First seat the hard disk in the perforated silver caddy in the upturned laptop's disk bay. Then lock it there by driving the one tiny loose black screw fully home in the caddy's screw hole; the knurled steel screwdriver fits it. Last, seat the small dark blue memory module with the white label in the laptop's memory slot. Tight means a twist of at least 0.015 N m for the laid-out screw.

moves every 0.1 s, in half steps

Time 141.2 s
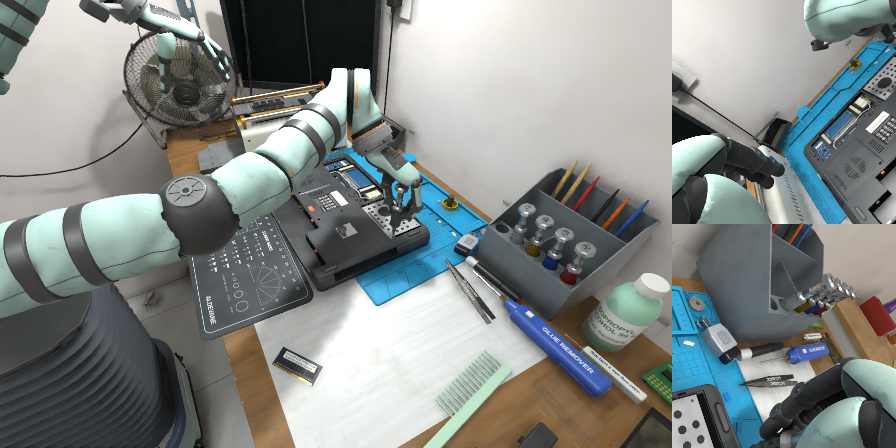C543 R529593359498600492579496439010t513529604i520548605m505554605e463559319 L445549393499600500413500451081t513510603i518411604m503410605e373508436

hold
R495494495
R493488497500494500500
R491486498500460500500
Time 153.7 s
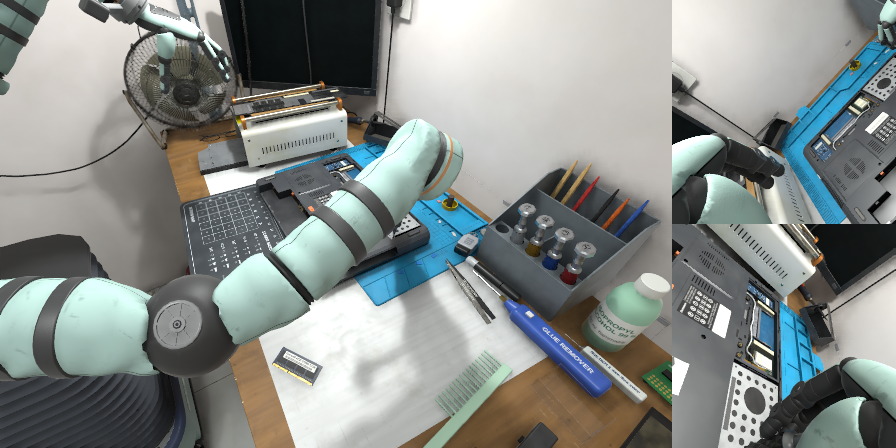C543 R527594358508600506502494600010t513529604i520548605m505555605e468567291 L445549392499600500413500451081t513510603i518411604m503410605e373508436

R496502501500510500500
R496500499500524500500
R498500500500560500500
R498500502498594500500
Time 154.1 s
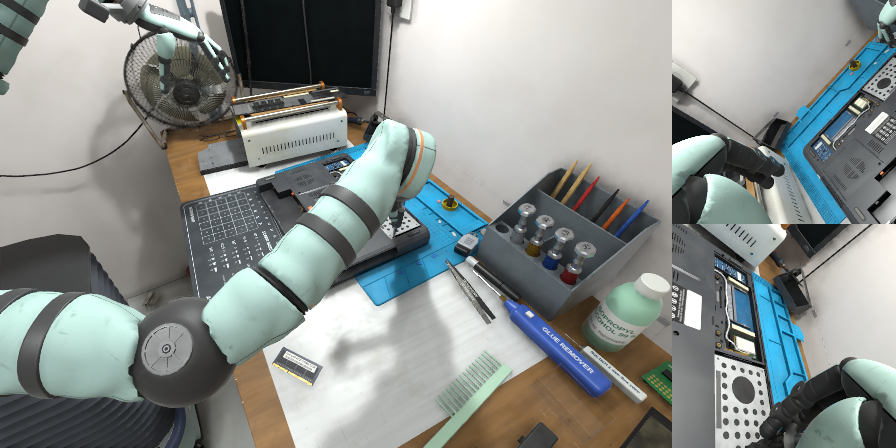C543 R527594358509600502535495594010t513529604i520548605m505555605e468569285 L445549392499600500413500451081t513510603i518411604m503410605e373508436

R496500503500608500500
R497500505502610498500
R499500504500612498500
R501500504500612500500
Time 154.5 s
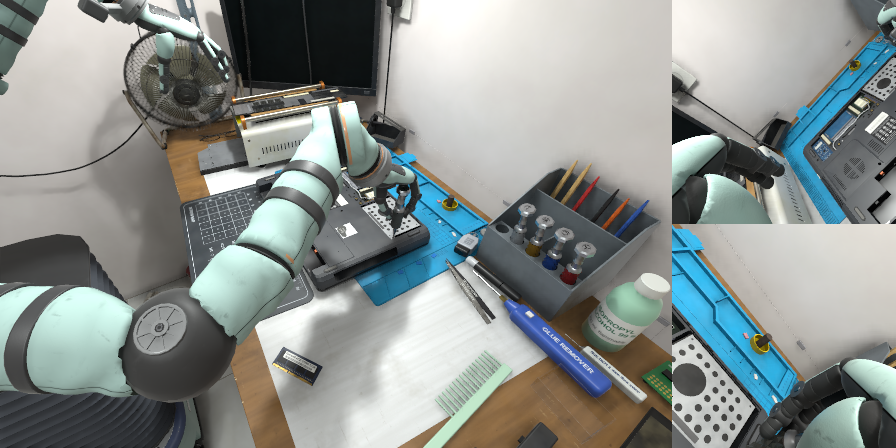C543 R527594358507600495593495536009t513529604i520548605m505555605e468565285 L445549392499600500413500451081t513510603i518411604m503410605e373508436

R503500504500612498500
R503498504498612498500
R502498502498608498500
R500498500498600498500t500505499m500494498
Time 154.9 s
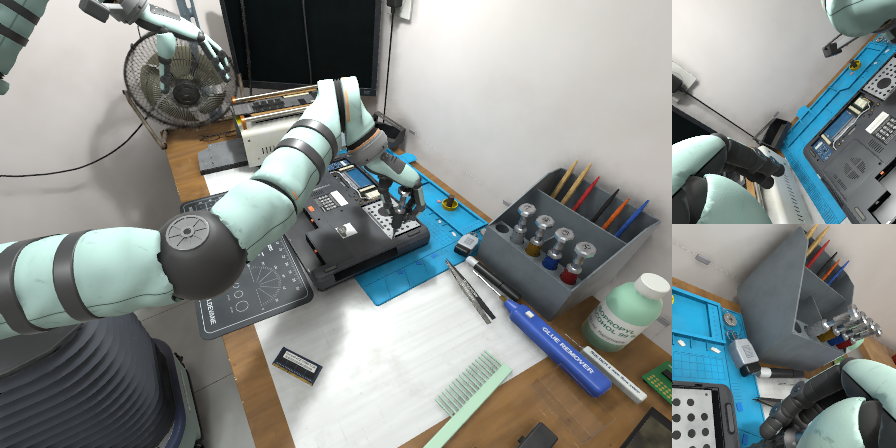C543 R529594359500600491590496456010t513529603i520548605m505555605e467561306 L445549392499600500413500451081t513510603i518411604m503410605e374508436

R498498498498568498500
R493498497497526496500
hold
hold
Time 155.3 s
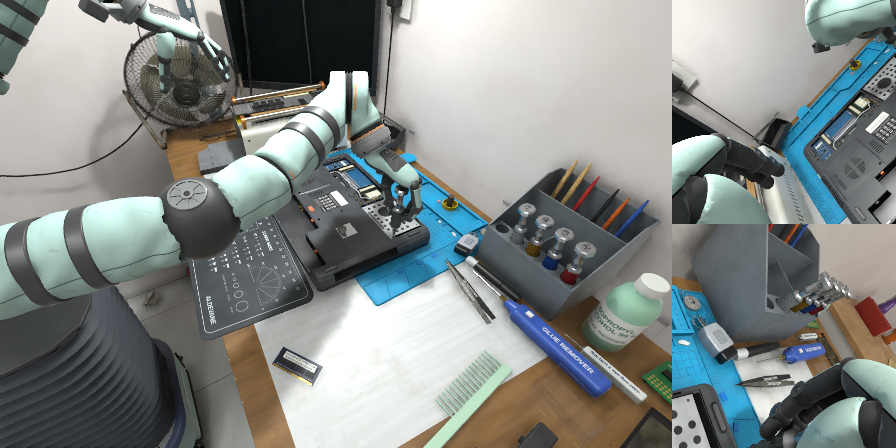C543 R529594359500600490579494439010t513529604i520548605m505555605e463559318 L445549392499600500413500451081t513510603i518411604m503410605e373508436

hold
hold
R496498499
hold
